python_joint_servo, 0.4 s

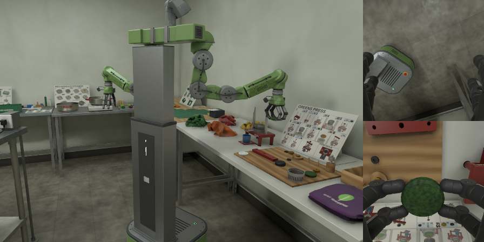R joints 49 -7 78 45 113 155 3, 369 -529 202, -1 0 -100, 48 88 -1, 39, tips 19 -28 130, 18 27 130, -18 26 130, -18 -27 131. L joints 100 -11 78 49 110 159 -133, 5 617 201, 0 0 -100, 81 59 0, 126, tips 18 74 147, 18 -74 147, -18 -74 147, -18 74 147. Torso joints 758. Base. Camera -1153 -1113 530, 74 64 -22, 66 -76 1
right.servo_j([0.851, -0.126, 1.357, 0.784, 1.974, 2.713, 0.057])
right.gripper.move(0.039)
right.move_thumb(0.019, -0.028, 0.130)
right.move_index(0.018, 0.027, 0.130)
right.move_middle(-0.018, 0.026, 0.130)
right.move_ring(-0.018, -0.027, 0.131)
left.servo_j([1.749, -0.188, 1.362, 0.864, 1.927, 2.773, -2.330])
left.gripper.move(0.126)
left.move_thumb(0.018, 0.074, 0.147)
left.move_index(0.018, -0.074, 0.147)
left.move_middle(-0.018, -0.074, 0.147)
left.move_ring(-0.018, 0.074, 0.147)
torso.move(0.758)
base.move(0.000, 0.000, 0.000)

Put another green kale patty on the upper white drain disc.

right.servo_j([0.594, -0.078, 1.488, 0.626, 1.929, 2.772, -0.110])
right.gripper.move(0.024)
right.move_thumb(0.019, -0.026, 0.130)
right.move_index(0.018, 0.024, 0.130)
right.move_middle(-0.018, 0.023, 0.129)
right.move_ring(-0.018, -0.024, 0.129)
left.servo_j([1.749, -0.187, 1.362, 0.863, 1.927, 2.774, -2.330])
